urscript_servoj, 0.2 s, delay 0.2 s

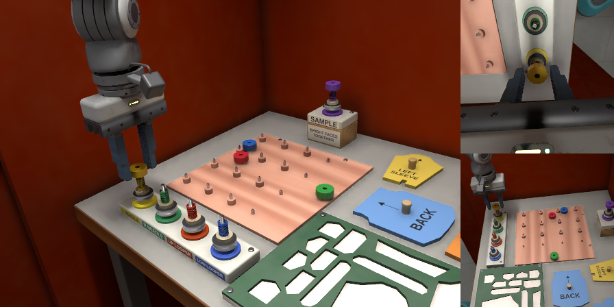R joints -6 32 119 1 29 -56, 513 51 79, 0 1 -100, -87 49 1, 36. Torso joints 526. Base. Camera 7 -243 368, 86 25 -45, 23 -97 -9
servoj([-0.1079, 0.5623, 2.0774, 0.0195, 0.5042, -0.9699])
rq_move(171)
set_torso([0.526])
set_base([0.000, 0.000, 0.0000])

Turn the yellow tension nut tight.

servoj([-0.1097, 0.5624, 2.0782, 0.0110, 0.5024, -1.8563])
set_base([0.000, 0.000, 0.0005])
